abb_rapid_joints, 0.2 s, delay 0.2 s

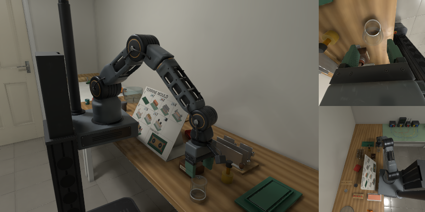R joints 71 47 87 0 46 -164, 231 -495 939, 0 -1 -100, -100 -6 0, 71. Torso joints 583. Base. Camera -201 -940 1364, 49 82 -31, 86 -51 2
MoveAbsJ [70.9,47.1,86.6,0.0,45.8,-164.1], vmax, fine, tool0;
g_MoveTo 71.2;
Set_torso [583.2];
Set_base [0.0,0.0,0.0];

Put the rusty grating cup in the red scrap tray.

MoveAbsJ [63.5,38.6,99.3,-0.1,41.4,-162.2], vmax, fine, tool0;
g_MoveTo 59.9;
